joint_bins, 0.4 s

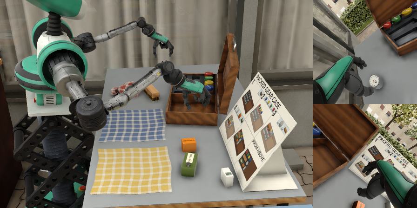R joints 24 74 -7 112 53 -67 36, 537 -405 979, 15 -2 -99, 97 -18 15, 48, tips 15 15 125, 24 78 126, 7 79 126, -10 40 66, -22 39 59. L joints 59 45 -32 80 57 -70 0, 650 308 937, 4 -1 -100, -96 27 -5, 66, tips 15 -6 124, 24 -87 125, 6 -88 125, -10 -41 66, -22 -39 59. Torso joints 233. Base. Camera -50 -1663 1702, 28 84 -46, 94 -33 -3

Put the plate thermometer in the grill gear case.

59 125 205 104 151 142 81 129 128 128 128 128 128 128 128 128 128 128 128 128 128 128 128 126 126 127 125 127 132 127 181 128 128 128 128 127 128 128 127 128 128 128 128 128 128 128 129 128 128 128
